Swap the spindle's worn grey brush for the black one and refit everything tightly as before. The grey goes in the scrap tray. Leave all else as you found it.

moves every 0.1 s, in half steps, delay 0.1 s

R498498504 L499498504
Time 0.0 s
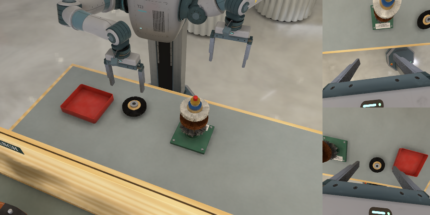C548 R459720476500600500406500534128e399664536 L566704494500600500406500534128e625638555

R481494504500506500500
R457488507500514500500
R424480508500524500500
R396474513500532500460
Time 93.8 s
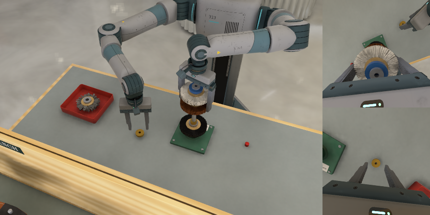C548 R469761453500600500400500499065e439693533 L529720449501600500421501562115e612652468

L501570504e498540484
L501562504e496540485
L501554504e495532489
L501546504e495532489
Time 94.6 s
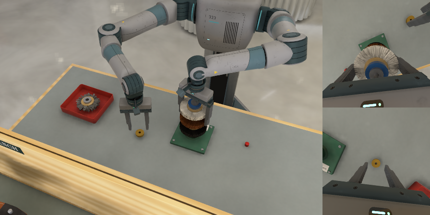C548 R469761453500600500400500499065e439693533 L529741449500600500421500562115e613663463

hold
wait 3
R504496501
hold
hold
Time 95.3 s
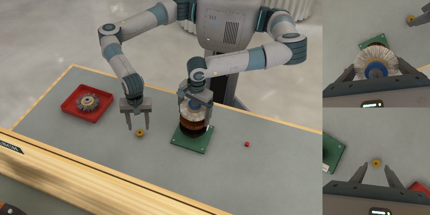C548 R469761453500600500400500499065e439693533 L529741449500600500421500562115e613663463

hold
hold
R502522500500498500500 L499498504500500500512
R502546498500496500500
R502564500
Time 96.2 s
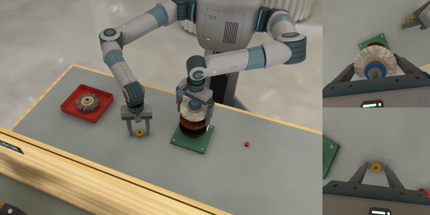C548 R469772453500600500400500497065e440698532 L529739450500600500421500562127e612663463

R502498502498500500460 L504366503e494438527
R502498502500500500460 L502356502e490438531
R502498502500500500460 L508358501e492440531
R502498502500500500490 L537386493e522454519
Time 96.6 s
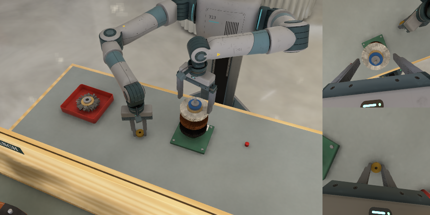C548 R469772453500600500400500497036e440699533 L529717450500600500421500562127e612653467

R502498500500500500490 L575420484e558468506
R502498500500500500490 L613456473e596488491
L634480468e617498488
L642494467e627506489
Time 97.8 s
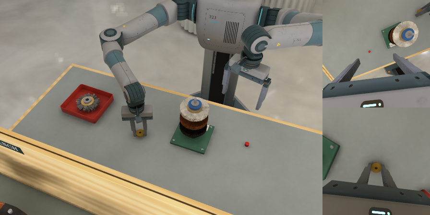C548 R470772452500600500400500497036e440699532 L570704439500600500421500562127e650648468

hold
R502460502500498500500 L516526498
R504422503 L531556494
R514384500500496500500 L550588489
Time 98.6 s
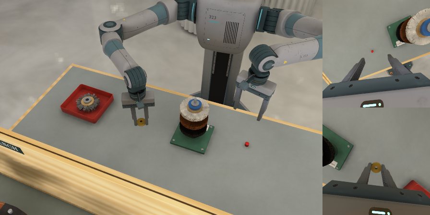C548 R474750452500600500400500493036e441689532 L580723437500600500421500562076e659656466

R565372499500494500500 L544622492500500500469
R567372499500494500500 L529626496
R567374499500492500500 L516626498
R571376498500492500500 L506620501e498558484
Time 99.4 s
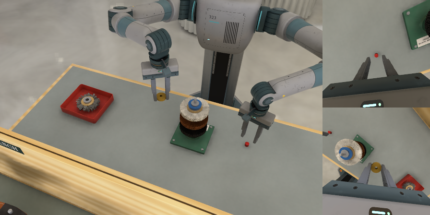C548 R498710451500600500401500484036e455666524 L588760435500600501421500562045e667675462

R634468496500488500500 L500500502
R634486496500488500500
R626498497500490500500e578488458
R593512499
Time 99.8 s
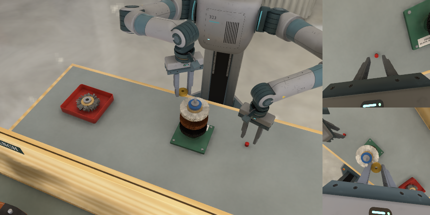C548 R519705450499600500402500478036e468661516 L588761435500600501421500562045e667676462

R559522500498496498500
R524520503
R506512503
hold
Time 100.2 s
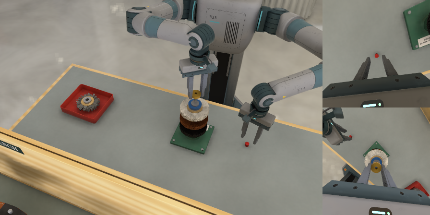C548 R529708449500600500403500476036e475661512 L588761435500600501421500562045e667676462

hold
hold
R500502502
R500508502
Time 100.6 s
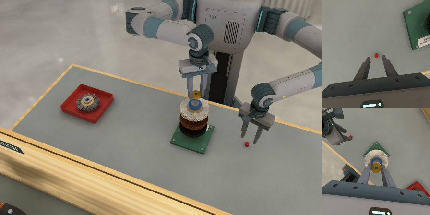C548 R530709449500600500403500475036e475662512 L588761435500600501421500562045e667676462

R500516502
R500516502
R497512504
hold
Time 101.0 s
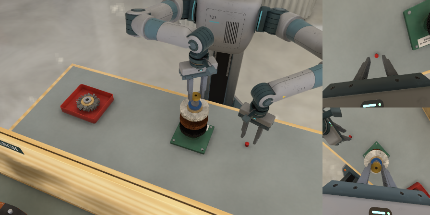C548 R529711449500600500403500475036e474663512 L588761435500600501421500562045e667676462

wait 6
R497498504
hold
hold
R498506502
R500516502
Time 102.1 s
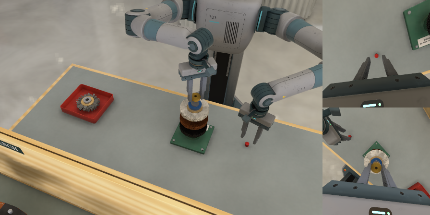C548 R529712449500600500403500475036e474663512 L588761435500600501421500562045e667676462

R500524502
R499524504
R497516504
R497506504500502500500
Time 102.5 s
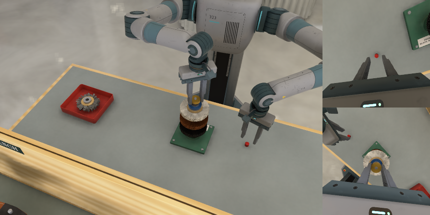C548 R529716449500600500403500475036e473665512 L588761435500600501421500562045e667676462

R497504504500516500500
R497504504500536500500
R497504504500574500500
R499502504500608500500
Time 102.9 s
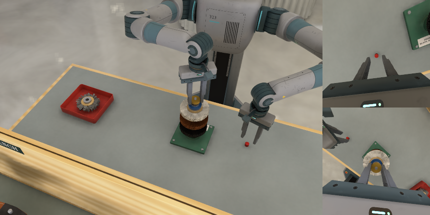C548 R529716449500600500401500487036e473665512 L588761435500600500421500562045e667676462

R499502504502634500500e505482505
R499502504502644500500
R499502504500646500500
R499502504500646500500
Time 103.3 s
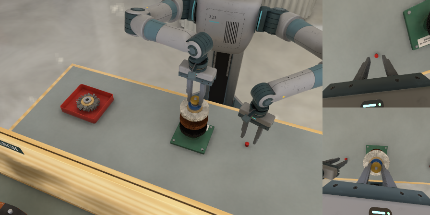C548 R529716449500600500417500556036e473662513 L588761435500600500421500562045e667676462

R499502504500646500500
R500502502500646500500e509476505
R500502502500648498500
R502502502500648498500
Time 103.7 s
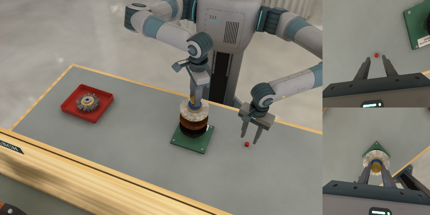C548 R529716450500600500485500599036e474659514 L588761435500600500421500562045e667676462

R502502502500648498500
R502502502500646498500e513472508
R502502500500646498500
R500502500500646500500
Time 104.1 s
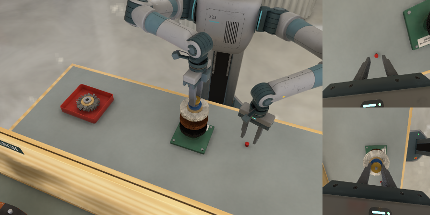C548 R529716450500600500563500578036e475654516 L588761435500600500421500562045e667676462

R500502500500646500500
R500502500500648500500
R500502500500648500500e521466509
R500502500500648500500
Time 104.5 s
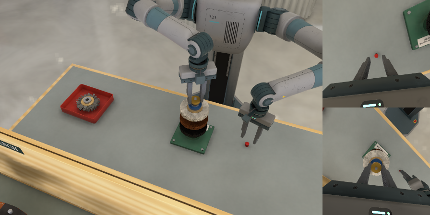C548 R529716450500600500600500507036e477648517 L588761435500600500421500562045e667676462

R500502500500646500500
R498502500500646500500
R498500500500646500500
R498500500500646500500e533464511
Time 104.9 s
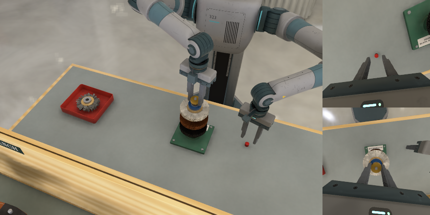C548 R529716450500600500572500431036e481642520 L588761435500600500421500562045e667676462

R498500500500648500500
R498500500500648500500
R498500500500648500500
R498500502500638500500
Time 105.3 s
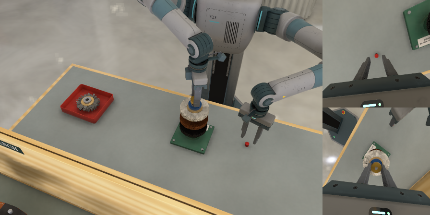C548 R529716450500600500497500400036e486635522 L588761435500600500421500562045e667676462

R498500502500600500500
hold
R498500502500520500500
hold
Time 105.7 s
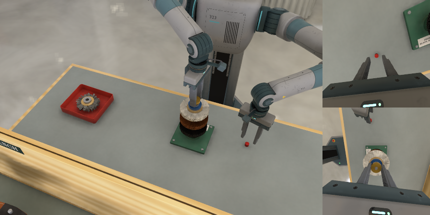C548 R529716449500600500447500415036e491631524 L588761435500600501421500562045e667676462

hold
hold
R498500502500500500518
hold
hold
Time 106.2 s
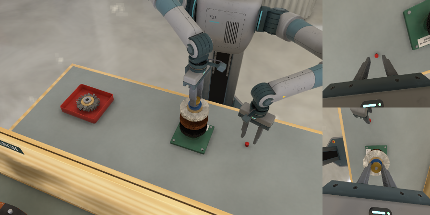C548 R529716449500600500446500416038e491630524 L588761435500600500421500562045e667676462

hold
R499498504500490500500
R499498504500476500500
R497498504500444500500
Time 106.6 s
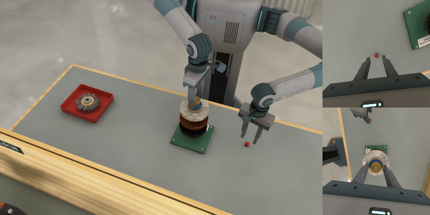C548 R529717449500600500446500416054e491631524 L588761435500600501421500562045e667676462

R497498504498408500500
R497498504498378500500
R497498504498364500500e466540483
R500498502500358500500
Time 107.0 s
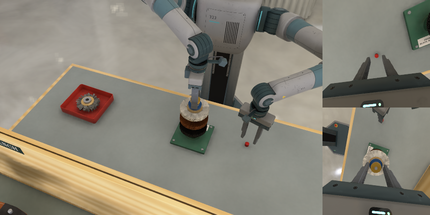C548 R529717449500600500487500401054e487634523 L588761435500600500421500562045e667676462

R500498502500358500500
R500498502500356500500
R499498504500356500500
R497498504500356500500e480540483
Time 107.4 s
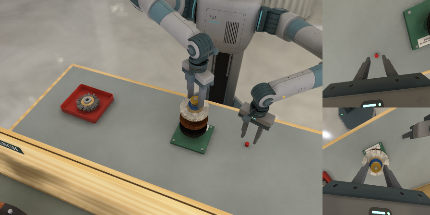C548 R529716449500600500563500422054e482641520 L588761435500600500421500562045e667676462

R497498504500356500500
R499500504498356500500
R499500504500356500500
R498500502500356500500
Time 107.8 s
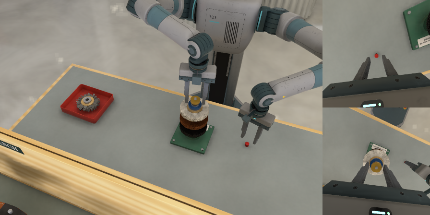C548 R529716449500600500600500494054e478646518 L588761435500600500421500562045e667676462

R498498502500356500500e490538484
R498498502500356498500
R499498504500356498500
R499498504500356500500
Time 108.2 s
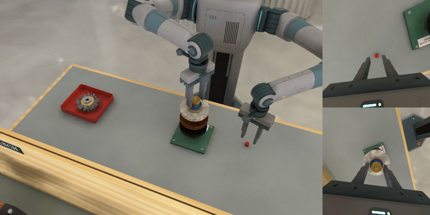C548 R529716449500600500573500569054e476652516 L588761435500600501421500562045e667676462

R499500504500356500500e495530489
R500498502500356500500
R500498502500356500500
R500498502500356500500
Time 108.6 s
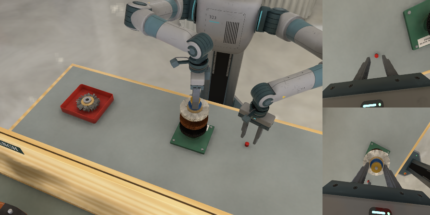C548 R529717449500600500499500600054e474657514 L588761435500600500421500562045e667676462

R499498504500356500500
R497500504500356500500
R497498504500356500500e499524492
R499500504500356500500
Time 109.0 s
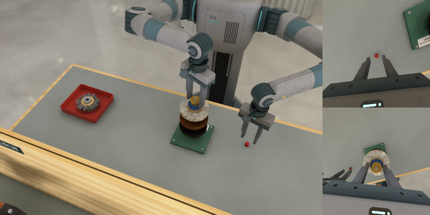C548 R529716449500600500426500567054e474662513 L588761435500600500421500562045e667676462

R499498504500356500500
R499498504500380500500
R500498502500424500500
R498498502
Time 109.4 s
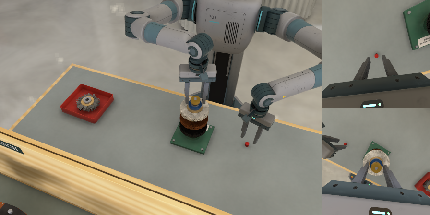C548 R529717450500600500400500494054e473666512 L588761435500600500421500562045e667676462

hold
hold
hold
R499498504500500500460
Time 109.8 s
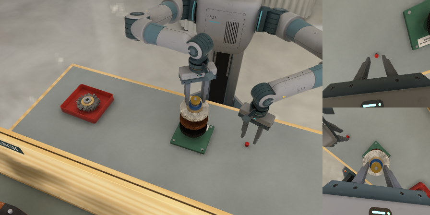C548 R529716449500600500402500479054e473666511 L588761435500600500421500562045e667676462

R499498504500500500460
R499498504500500500460
R500498502498500500490
R500498502498502500490
R500498502500516500490
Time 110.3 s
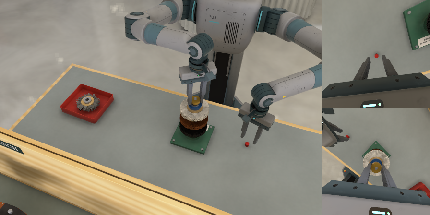C548 R529717449500600500402500479036e473666511 L588761435500600501421500562045e667676462

R498498502500538500500
R498498502500574500500
R500498502500608500500e503484505
R500498502500630500500
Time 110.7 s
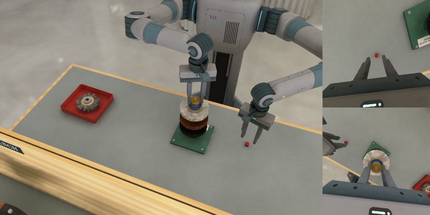C548 R529717449500600500400500504036e473666511 L588761435500600500421500562045e667676462

R500498502500640500500
R500498502500644500500
R500498502500644500500
R500498502500644500500e507474507
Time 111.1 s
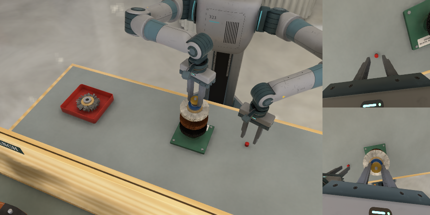C548 R529717449500600500433500574036e474662513 L588761435500600500421500562045e667676462

R500498502500644500500
R500498502500646500500
R500498502500646500500
R500498502500644500500
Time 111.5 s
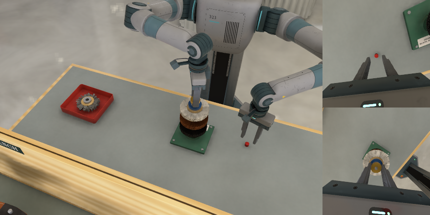C548 R529717450500600500509500600036e474658514 L588761435500600500421500562045e667676462

R500496502500644500500e513470508
R500496500500644500500
R500496500500644500500
R500496500500644500500
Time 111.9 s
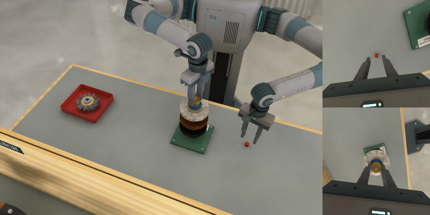C548 R529717450500600500579500562036e475653516 L588761435500600500421500562045e667676462

R500496500500646500500e521468507
R500496500500646500500
R500496500500646500500
R500496500500644500500
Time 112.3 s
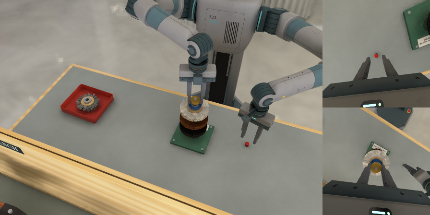C548 R529717450500600500599500484036e478647518 L588761435500600500421500562045e667676462

R498496500500644500500e529464508
R498496500500644500500
R498496500500644500500
R498496500500644500500
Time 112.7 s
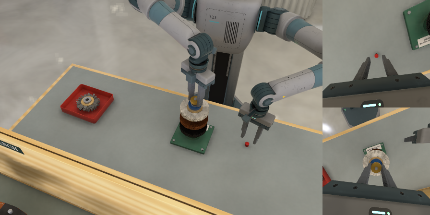C548 R529717450500600500555500417036e482641520 L588761435500600500421500562045e667676462

R498496500500644500500
R498496502500646500500e541464512
R498496502500638500500
R498496502500600500500
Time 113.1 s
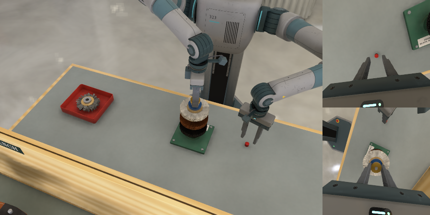C548 R529717450500600500477500403036e487635522 L588761435500600501421500562045e667676462

hold
R498496502500520500500
hold
hold
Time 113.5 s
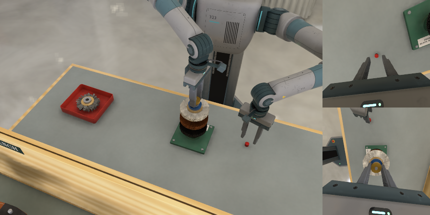C548 R529717450500600500446500416036e491631524 L588761435500600501421500562045e667676462

hold
R498496502500498500518
hold
hold
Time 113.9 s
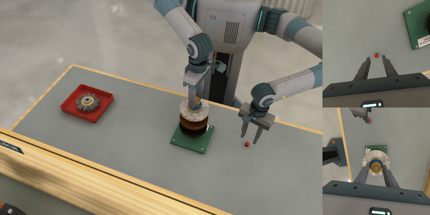C548 R529717449500600500446500416054e491631524 L588761435500600500421500562045e667676462

R499498504
R499498504500492500500
R499500504500476500500
R499500504500446500500
R497500504500408500500
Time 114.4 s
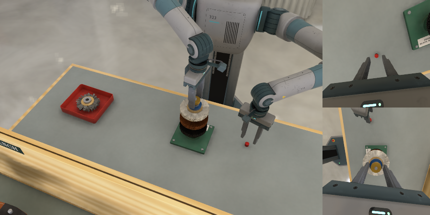C548 R529716449500600500449500414054e490631524 L588761435500600500421500562045e667676462

R498500502500378500500
R497500504500362500500
R500498502500358498500
R499498504498356498500e470542482
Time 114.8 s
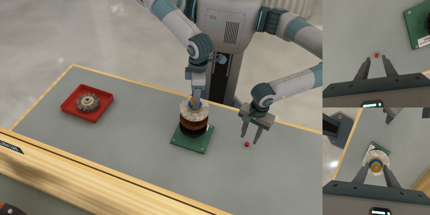C548 R529717449500600500507500400054e485636522 L588761435500600500421500562045e667676462

R497498504498356500500
R497498504498356500500
R498498502500356500500
R498498502500356500500
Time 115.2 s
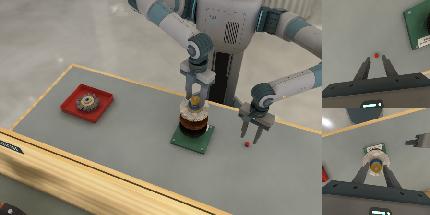C548 R529717450500600500578500437054e480642520 L588761435500600500421500562045e667676462

R500500502500356500500
R499500504500356500500e488536484
R499498504500356500500
R499498504500356500500
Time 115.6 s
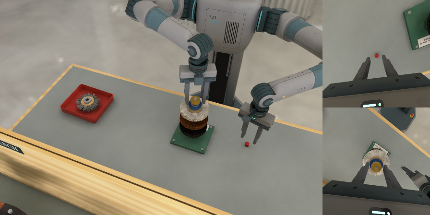C548 R529717449500600500599500514054e477649517 L588761435500600501421500562045e667676462

R500498502500356500500
R500500502500356500500
R498498502500356498500
R497498504500356500500e495530489
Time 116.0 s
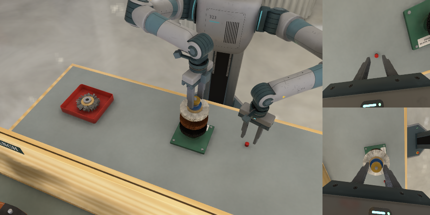C548 R529717449500600500557500582054e475654515 L588761435500600500421500562045e667676462

R497498504500356500500
R499498504500356500500
R499498504500356500500
R500500502500356500500
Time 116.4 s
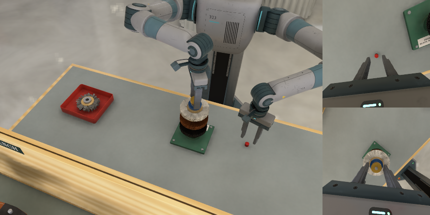C548 R529717449500600500478500598054e474659514 L588761435500600500421500562045e667676462

R500498502500356500500e499526490
R499498504500356500500
R499498504500356500500
R499498504500356500500
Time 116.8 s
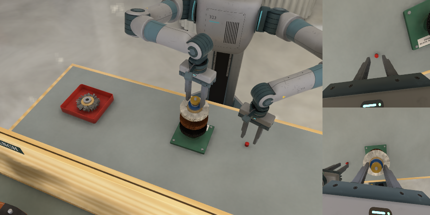C548 R529717449500600500414500551054e473663512 L588761435500600501421500562045e667676462

R498500502500380500500
R498498502500424500500
hold
hold
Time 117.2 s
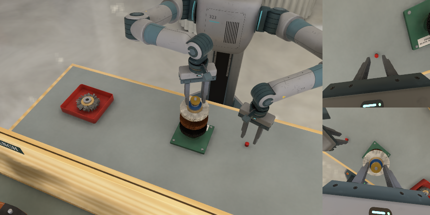C548 R529717449500600500401500483054e473667511 L588761435500600501421500562045e667676462

hold
hold
R500500502500500500460
R500498502500500500460
